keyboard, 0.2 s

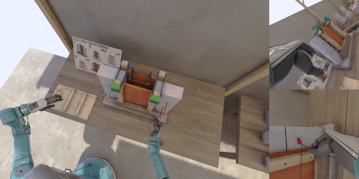R 170 1059 183, -30 -35 89, 64 62 46, 0, tips 13 44 123, 22 47 124, 4 49 125. L -448 840 235, 41 82 40, -74 56 -37, 66, tips 15 -6 125, 21 -87 126, 4 -87 126. Base. Camera 1203, 2 93 36, 100 -2 0

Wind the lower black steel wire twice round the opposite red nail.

R> d7 f4 k1 q1 l9
